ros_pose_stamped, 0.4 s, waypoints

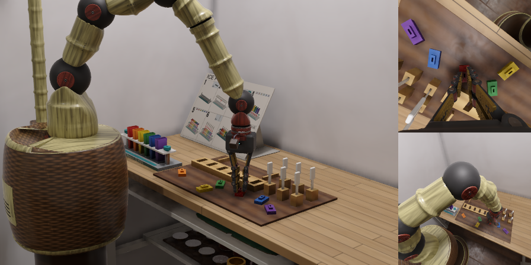R 516 -245 39, 1 0 -100, -75 67 -1, 11. Base. Camera -406 -1923 767, 40 87 -28, 91 -42 0
pose: {position: {x: 0.5156, y: -0.2451, z: 0.0390}, orientation: {x: -0.409, y: 0.913, z: -0.003, w: 0.004}}
gripper: {position: 0.0114}
base: {forward: 0.0000, left: 0.0000, turn_left: 0.000}

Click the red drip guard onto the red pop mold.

pose: {position: {x: 0.5153, y: -0.2419, z: 0.0504}, orientation: {x: -0.409, y: 0.912, z: -0.003, w: 0.004}}
gripper: {position: 0.0063}
